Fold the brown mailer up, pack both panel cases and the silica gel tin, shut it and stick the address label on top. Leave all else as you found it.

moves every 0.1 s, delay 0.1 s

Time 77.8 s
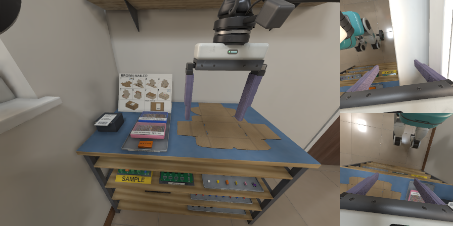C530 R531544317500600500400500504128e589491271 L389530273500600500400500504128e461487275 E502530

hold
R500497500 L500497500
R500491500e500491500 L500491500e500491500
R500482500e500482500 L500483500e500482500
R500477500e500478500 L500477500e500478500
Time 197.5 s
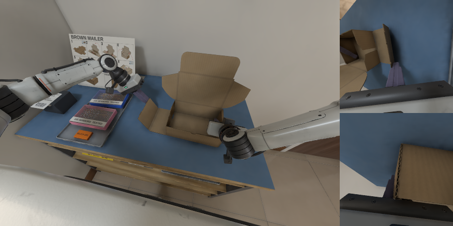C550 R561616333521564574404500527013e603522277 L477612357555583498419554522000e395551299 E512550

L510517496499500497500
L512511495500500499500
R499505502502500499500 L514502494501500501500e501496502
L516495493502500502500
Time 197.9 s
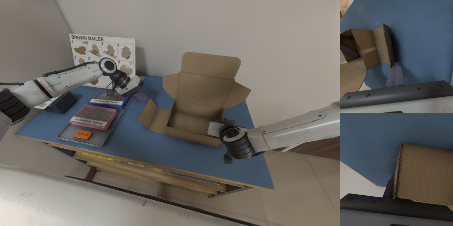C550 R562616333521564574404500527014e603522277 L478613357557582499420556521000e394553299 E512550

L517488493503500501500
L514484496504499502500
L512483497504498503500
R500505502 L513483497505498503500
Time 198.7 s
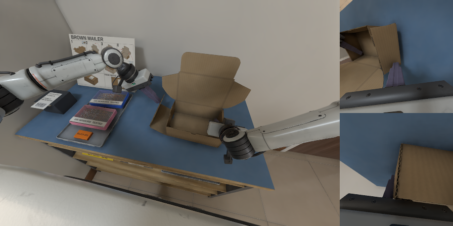C550 R561616333521564574404501527014e602522277 L488602354551585510415548523000e395546300 E512550

hold
L501501501500500498514
L501501501500500496528
L501500501500499495500
L502500501499499495540
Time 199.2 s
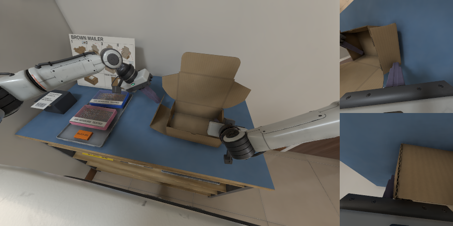C550 R561616333521564574404501527014e602522277 L488602354554583510417551523000e393547299 E512550

L503501501499500495538
L504502501500500494531
L504503501500499494500
L503503500499499495500
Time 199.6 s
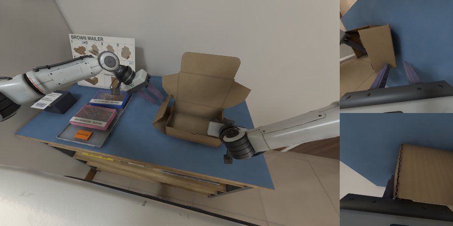C550 R561616333521564574404501527014e602522277 L489601354560579509421557522056e392549298 E512550

L502503501
hold
hold
L501501501500499500500
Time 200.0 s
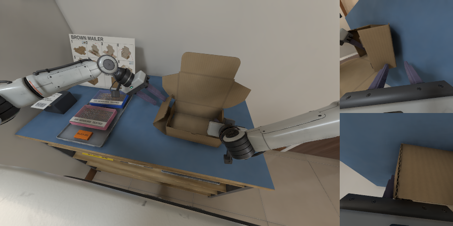C550 R561616333521564574404501527014e602522277 L489602354564576509424561521056e391550297 E512550

hold
hold
L510500498500500499500
L520498496501499498495
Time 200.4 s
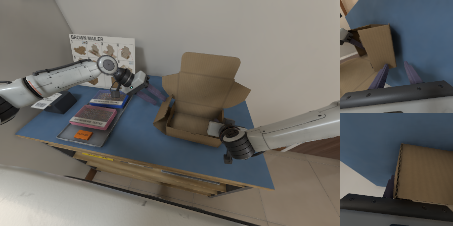C550 R561616333521564574404501527014e602522277 L490602354564576510424562521056e391551297 E512550

L523498495501499498500
L522498495501499498491
L522498495501499499500e508498507
L520499495502499501500e510495509
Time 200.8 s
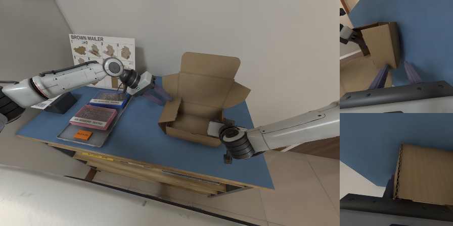C550 R561616333521564574404501527014e602522277 L500600351567573512426564521047e394551299 E512550

L515501496503499508500
L510503497504500515500
L508503498504500518500
L508503498504500519500
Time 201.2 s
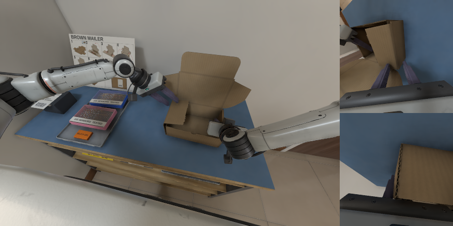C550 R561616333521564574404501527014e602522277 L506599349558580517419554523047e400547304 E512550

L508504498505500519500
L508505499505500519500
L508505499505500518500
L508504499504500517500
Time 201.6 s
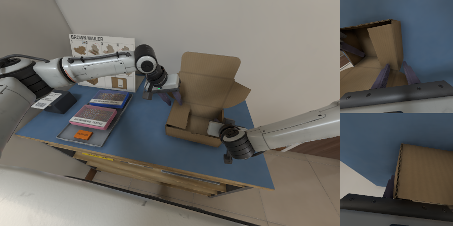C550 R561616333521564574404501527014e602522277 L510600348530592524406524526047e419540313 E512550

L505502499502500511500
L502501500
hold
hold
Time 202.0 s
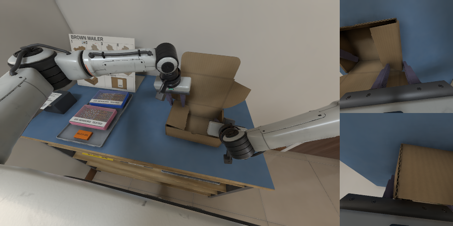C550 R561616333521564574404501527014e602522277 L511601348518595527404510526047e425537315 E512550

L500506500506500502496
L499510500513500504490e506496501
Re498507503 L499512500515500504500e505499501
Re498508503 L499511501516499502482e503505500
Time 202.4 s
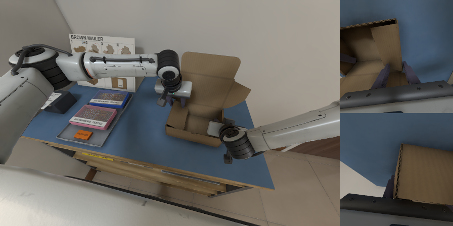C550 R561616333521564574404501527014e602522277 L511603348515592537404505527047e426537315 E512550

L497512501516499499500e497510499
L500514499515501496490e495513499
L500517499514501496490e496517498
L500518498513501495490e497521497
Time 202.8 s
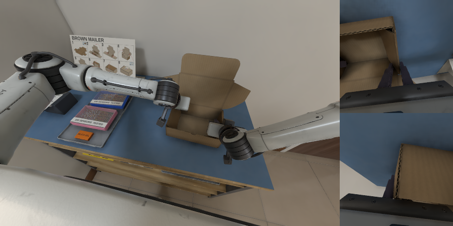C550 R562616333521563575404501527014e603523277 L509606349515579559403499526024e425540315 E512550

L498519498513500496490e499519498
L498521498511500497500e503520498
L499517499505500498496
L498512499501500499493
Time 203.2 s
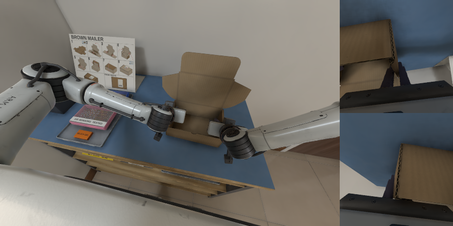C550 R561616333521564574404500527014e603523277 L507610349521561576404500527014e423548314 E512550

hold
L500510499498500501500
hold
hold
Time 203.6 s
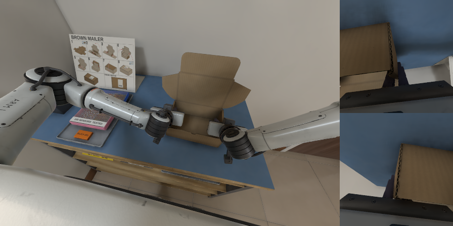C550 R561616333521564574404500527013e603523277 L507611349521560577404500526009e423549314 E512550

L501510499497500501496
L501510499497500501508
hold
hold
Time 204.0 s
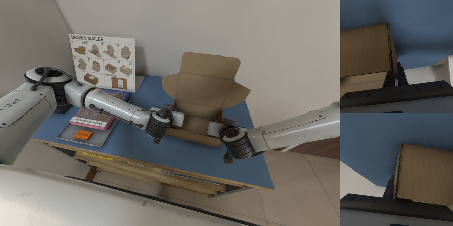C550 R562616334521564574404500527014e603523277 L507611349521560577404500526008e423549314 E512550

L501513499498500500500
L501516500500501500500
L501518500500501500500
L501517500500500500500
